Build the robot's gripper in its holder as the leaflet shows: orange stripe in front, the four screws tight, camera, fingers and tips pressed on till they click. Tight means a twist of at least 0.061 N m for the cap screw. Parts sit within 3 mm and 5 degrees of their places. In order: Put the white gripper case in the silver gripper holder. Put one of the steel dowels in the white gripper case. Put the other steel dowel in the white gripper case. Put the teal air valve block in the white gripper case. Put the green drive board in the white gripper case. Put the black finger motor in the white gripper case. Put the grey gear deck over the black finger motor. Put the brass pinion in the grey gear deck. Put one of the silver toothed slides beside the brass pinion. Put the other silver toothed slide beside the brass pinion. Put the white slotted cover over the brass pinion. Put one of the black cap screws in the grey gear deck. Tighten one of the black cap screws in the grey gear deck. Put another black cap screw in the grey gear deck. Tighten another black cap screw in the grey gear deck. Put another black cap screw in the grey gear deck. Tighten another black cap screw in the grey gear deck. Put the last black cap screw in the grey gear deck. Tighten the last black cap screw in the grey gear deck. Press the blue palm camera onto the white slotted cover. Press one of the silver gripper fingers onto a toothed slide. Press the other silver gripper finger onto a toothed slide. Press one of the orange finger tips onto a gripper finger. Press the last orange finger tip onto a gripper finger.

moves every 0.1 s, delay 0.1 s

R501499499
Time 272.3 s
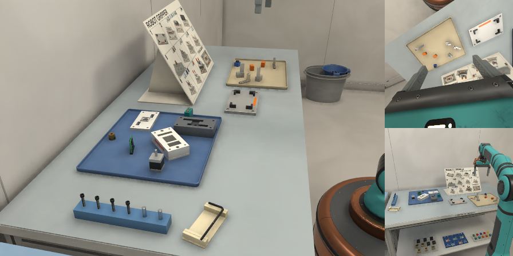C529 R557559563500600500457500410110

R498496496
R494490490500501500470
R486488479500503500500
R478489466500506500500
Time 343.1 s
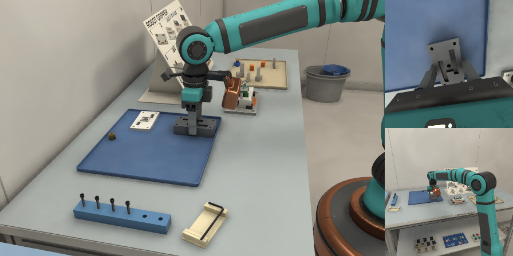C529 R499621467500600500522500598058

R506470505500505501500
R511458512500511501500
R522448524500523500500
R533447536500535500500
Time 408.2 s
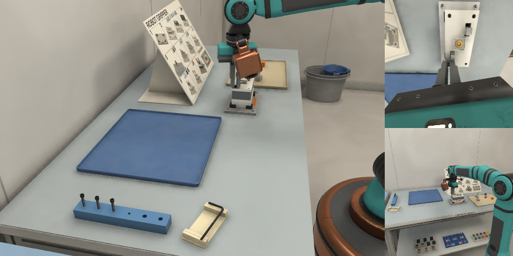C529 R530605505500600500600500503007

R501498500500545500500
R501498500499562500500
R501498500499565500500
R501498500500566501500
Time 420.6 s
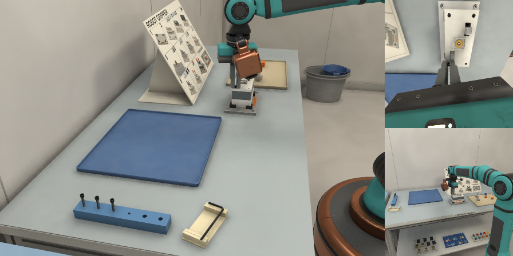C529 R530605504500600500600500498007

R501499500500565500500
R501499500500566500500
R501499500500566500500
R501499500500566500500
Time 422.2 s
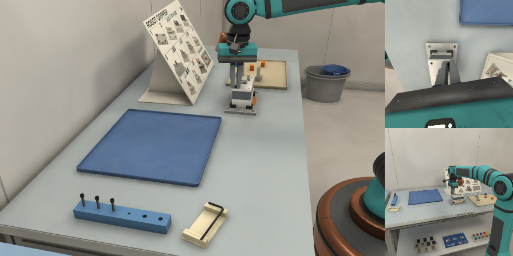C529 R530605504499600500400499508007

R501499500500566499500
R501499500500566500500
R501499500499562500515
R501499500499543500505
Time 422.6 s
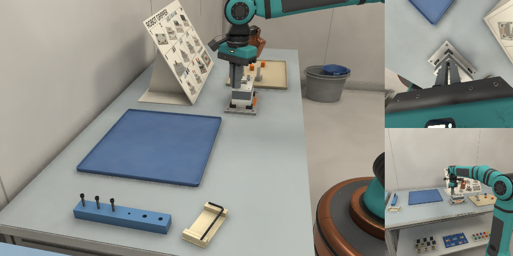C529 R530605504500600500436500577007

R501499500499522500500
hold
R501497500500501500500
R501492500
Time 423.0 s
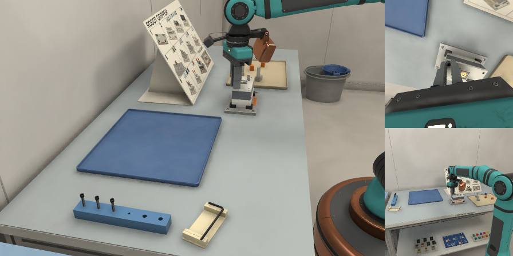C529 R530606504500600500470500595012

R501486500500496500500
R502485500500477500500
R502488500500456500500
R501493501500440500500
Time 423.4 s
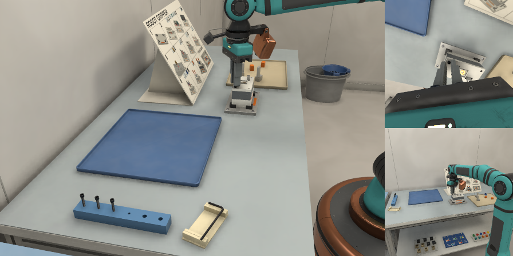C529 R530602504500600500464500593012

R501496501500435500500
R501498500500434501500
R501499500500434501500
R502499500500434501500
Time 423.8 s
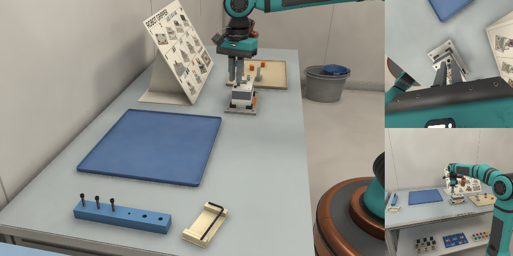C529 R530601505500600499415501552012

R501499500501434501500
R501499500501434501500
R501498500500434501500
R502499500500434500500
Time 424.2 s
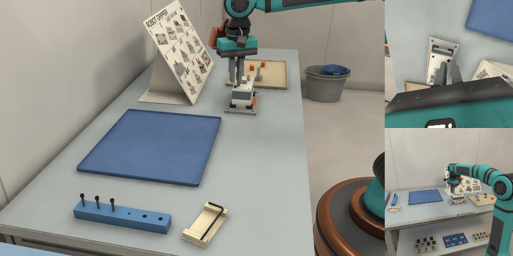C529 R530601504500600500407500465012

R502499500500434500500
R502499500500434500500
R501498500500434501500
R501498501500434501500
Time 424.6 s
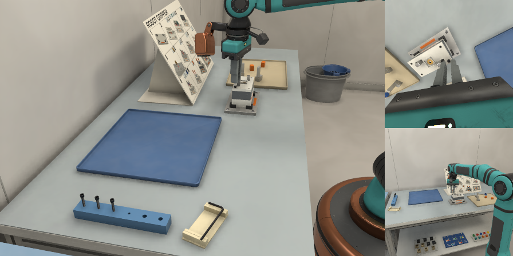C529 R530601504500600500461500408012

R501499501500435500500
R501499500500435500500
R501499500500434500500
R501499500500434500500
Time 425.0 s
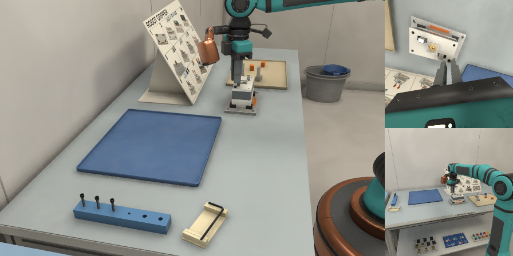C529 R530601504500600500539500408012

R501499500500434500500
R501499500500434500500
R501499500500438500500
R502503501500456500500
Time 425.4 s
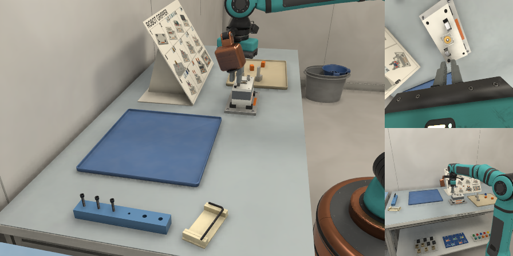C529 R530601504499600500594501465012

R501508501
R501512500
R501511500
R501507500
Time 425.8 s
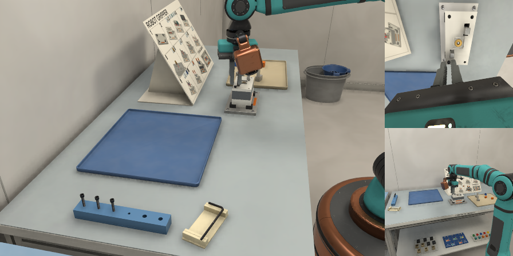C529 R530603505500600500600500503012

R501503500500500500488
R501500500
hold
hold
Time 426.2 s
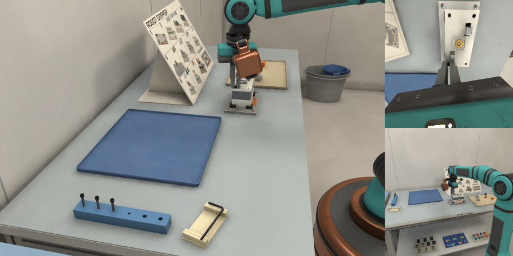C529 R530605504500600500600500503006

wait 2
R501499500500523500500
R501499500500545500500
R501499500500562500500
R501499500500565500500
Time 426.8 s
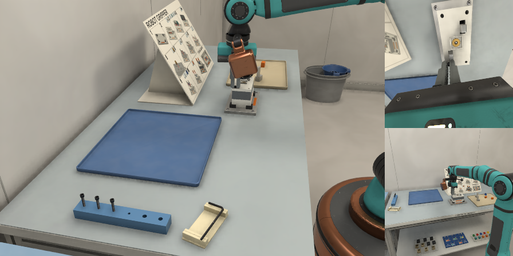C529 R530605504500600500598500480006

R501499500500566501500
R501499500500566501500
R501499500500566501500
R501499500500566501500
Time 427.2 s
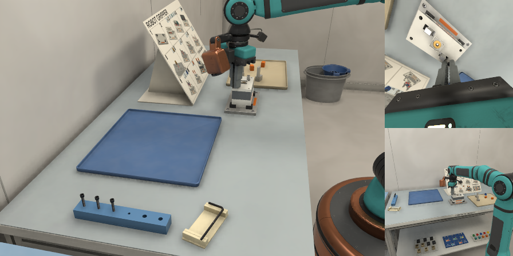C529 R530605504500600500554500416006

R501499500500566500500
R501499500500566500500
R501499500500563500500
R501499500500551500500
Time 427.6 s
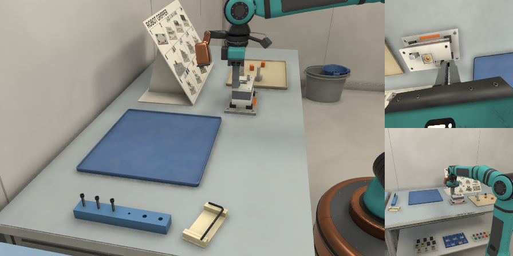C529 R530605504500600500476500403006

R501499500500537500500
R501499500500526500500
R501499500500522500500
R501499500500522500500
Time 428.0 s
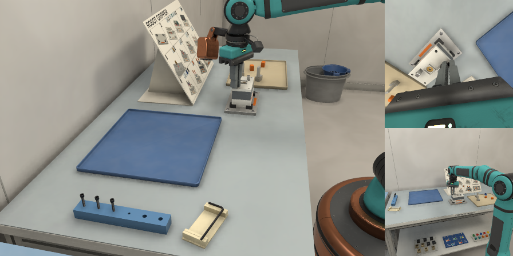C529 R530605504500600500431500428006

R501499500500522500500
R501499500500522500500
R501499500500522500500
R501499500500522500500
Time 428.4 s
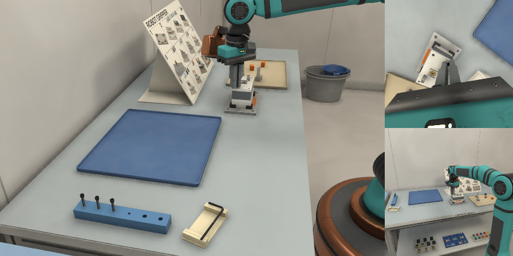C529 R530605504500600500414500449006

R501499500500522500500
R501499500500522500500
R501499500500522500500
R501499500500494500500
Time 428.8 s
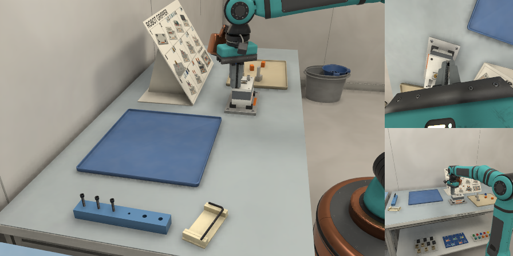C529 R530605504500600500403500474006

hold
hold
hold
hold
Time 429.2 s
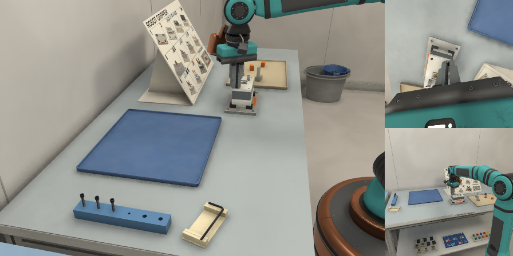C529 R530605504500600500405500469006

R501499500500522500500
R501499500500544500500
R501499500500561500500
R501499500500564500500
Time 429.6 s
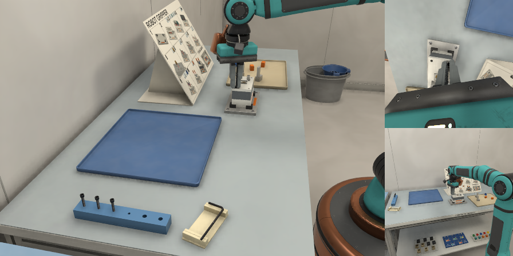C529 R530605504500600500400500491006

R502499500500564500500
R502499500500564500500
R502499500500564500500
R502499501500561500500
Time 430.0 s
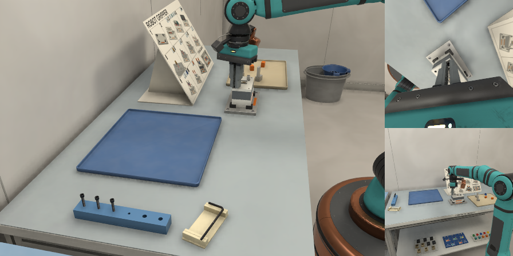C529 R530605504499600500423500563006

R501499500500484500500
hold
hold
hold
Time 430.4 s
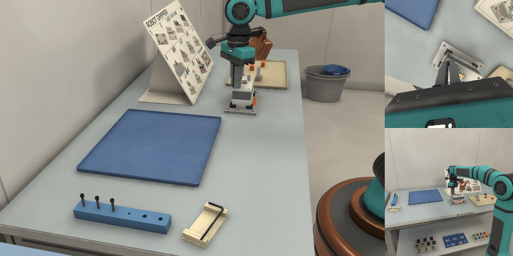C529 R530605504500600500441500581006

hold
R501499500500500500514
R501499500500500500505
hold
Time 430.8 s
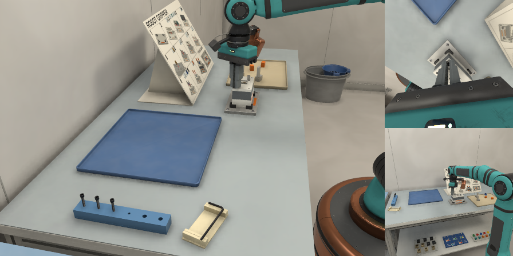C529 R530605504500600500426500568014

hold
R501496500
R501489500
R501485500500492501500
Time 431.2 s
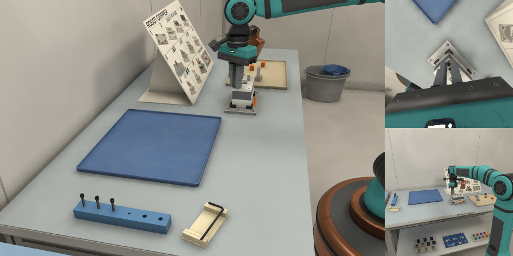C529 R530605504500600500426500568011

R502485500500471501500
R501490500500450500500
R501495500501437500500
R501498500501434500500
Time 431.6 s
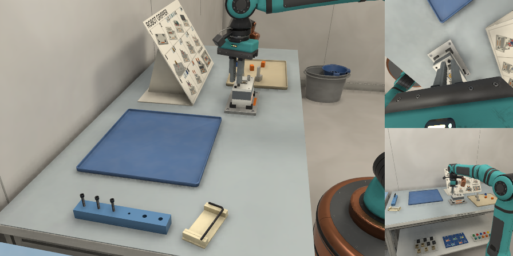C529 R530601504499600500410499544011

R502499500500433500500
R502498500500433500500
R501499500500433500500
R501499500500433501500
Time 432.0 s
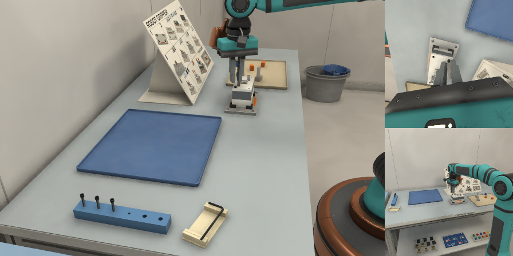C529 R530601504500600500406500465011

R501499500500433500500
R501499501500433500500
R501499501500433500500
R501499501500433501500
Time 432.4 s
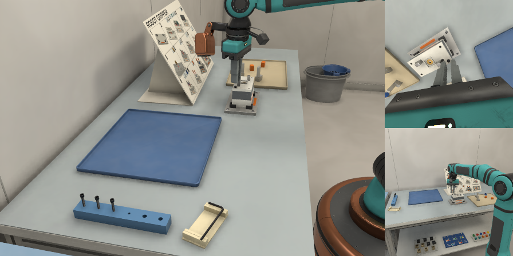C529 R530601504500600500461500408011

R502498500500433501500
R502500500500442500500
R501505500500463500500
R501510500
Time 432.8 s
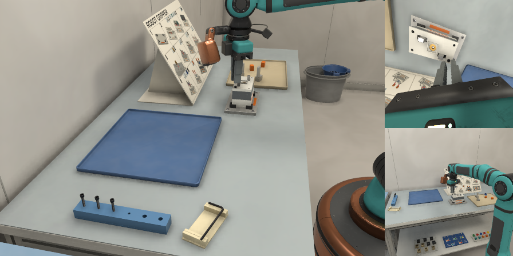C529 R530601504499600500539501408011

R501512500500496500500
R501510500
hold
R501502500500501500489
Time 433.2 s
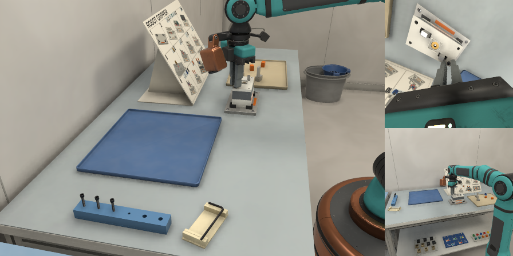C529 R530604504500600500552500415011

hold
hold
hold
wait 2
R501499500500522500500
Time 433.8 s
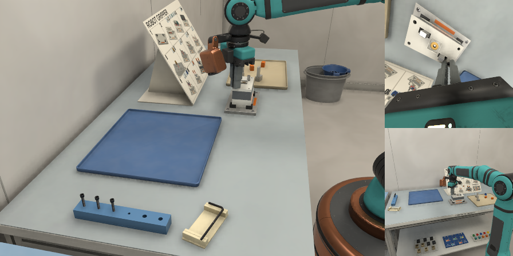C529 R530606504500600500552501414007

R501499501500544500500
R501499501500562500500
R501499501500565500500
R501499500500486500500
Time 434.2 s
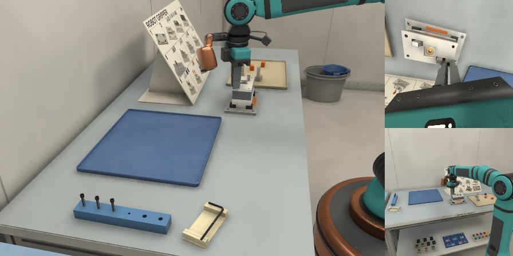C529 R530606504500600500513500401007

hold
hold
hold
hold
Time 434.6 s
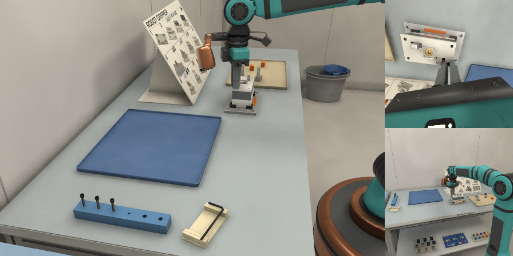C529 R530606504500600501522501402007

R501499500500523500500
R501499500500546500500
R502499500500564500500
R502499500500567500500
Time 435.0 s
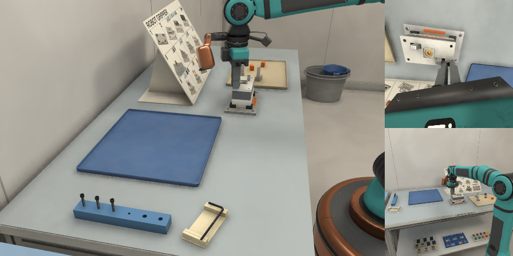C529 R530606504500600500512500401007

R502499500500568500500
R501499500500567500500
R501499501500567500500
R502499501500564500500
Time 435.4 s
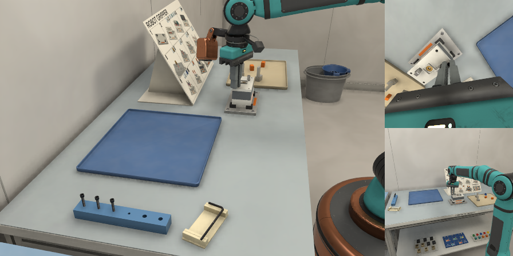C529 R530606504501600500429500430007

R502499500500545500500
R502499500500523499500
hold
hold
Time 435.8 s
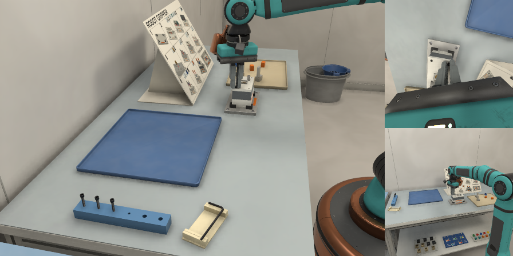C529 R530606504500600499402500481007

hold
R501499501501500500514
R501499501501500500505
hold
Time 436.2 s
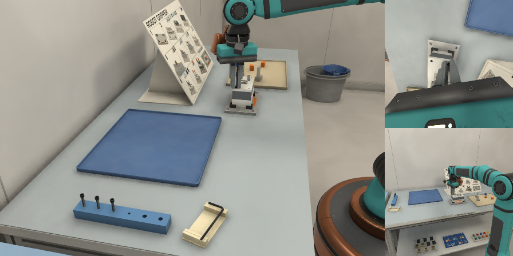C529 R530606504501600499402501482007

R501499500500500500500
hold
hold
R502495500
R502489501
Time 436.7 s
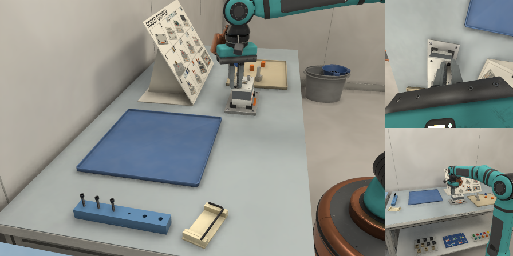C529 R530606504501600500402501482012

R500481499500498500500
R498473496500496500500
R493473487499489500500
R487480475499479500500
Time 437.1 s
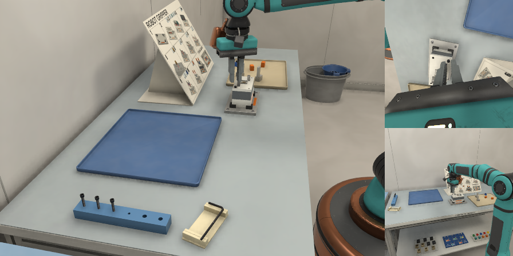C529 R530601504501600500402501481012

R478490461498466500518
R469496448498454499500
R464499439498446498500
R461499434498441498500
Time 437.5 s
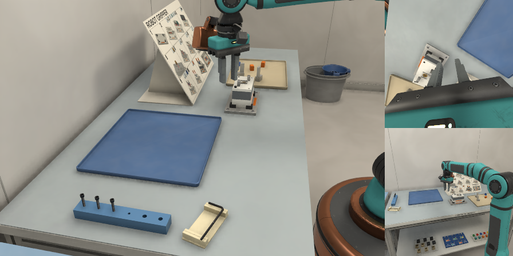C529 R522596489502600499419501441030

R461499433498440498500
R461499433498440498500
R461499433498440497500
R461499433499440497500
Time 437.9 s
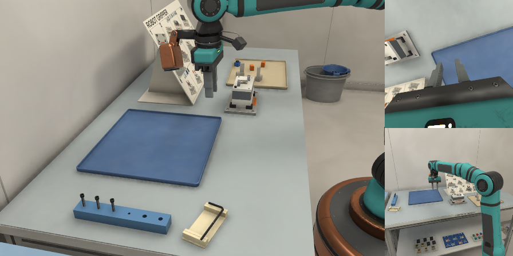C529 R508596466506600501479502402030

R460499434499440497500
R460500434500440497500
R459500435500440497500
R459500434501440497500
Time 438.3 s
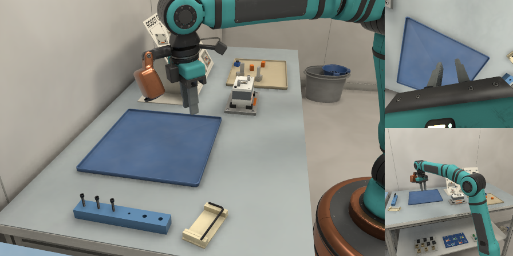C529 R495596442508599506550501414030

R459499434501440498500
R459499434501440499500
R459499434502440499500
R458500434502440499500
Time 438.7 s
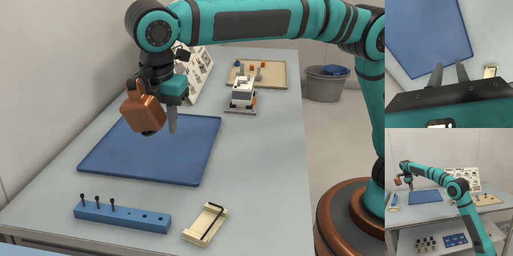C529 R481596418503599513595501470030

R458504434503440500500
R458510436502441500500
R462518442502447501500
R468526451502456501500
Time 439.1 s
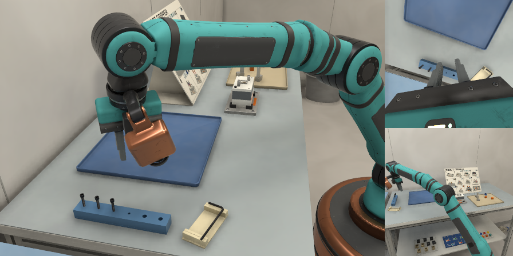C529 R467598394494599515591500541030

R477528465501468501500
R487522478501481501500
R495512490500491501500
R499505497
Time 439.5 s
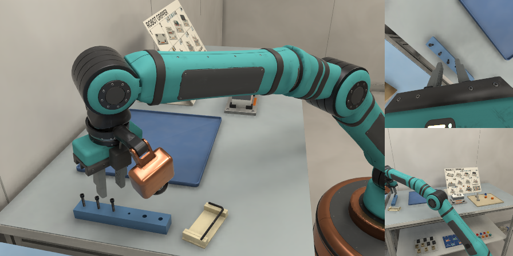C529 R459607382488598513570499571030

hold
hold
R501500500499500500500
R502502500
R502506501
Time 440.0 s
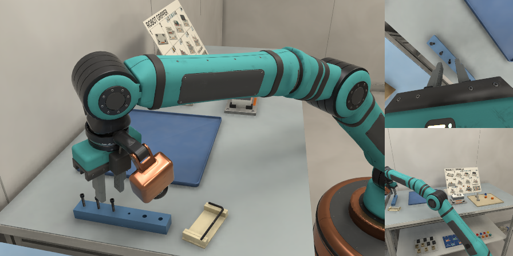C529 R459608381487598512569500572030

R502508501
R501508501
R501506500500499500500
hold
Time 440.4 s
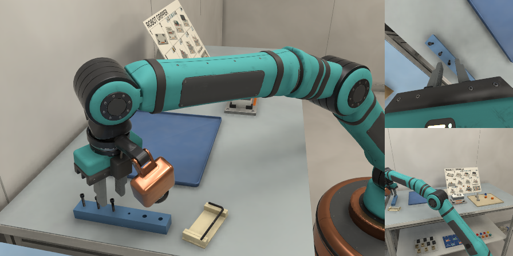C529 R459611381487598512569500572030

R502500500500500500470
hold
hold
hold
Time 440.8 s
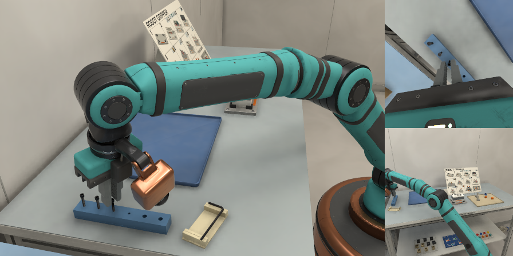C529 R459612381488598512569500572007

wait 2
R501493501
R501486501
R502471501
R502459500
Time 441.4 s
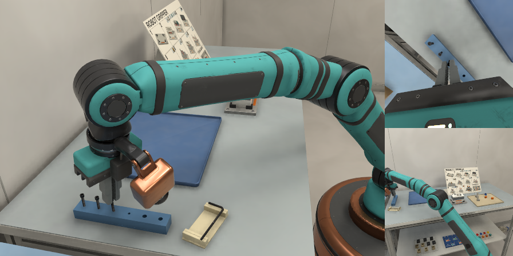C529 R459611381488599512569500572006

R502450501
R502448501
R506453507500499500500
R512460515500498500500
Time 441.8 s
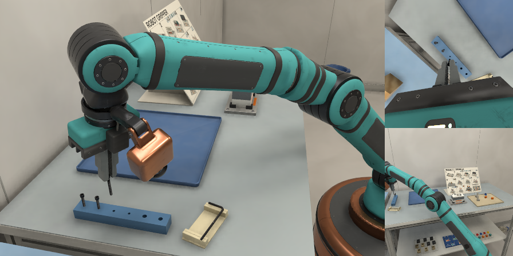C529 R459596381487599512569500573006

R519471525500497500500
R524481532500496500500
R526491534500496500500
R529496538500495501500
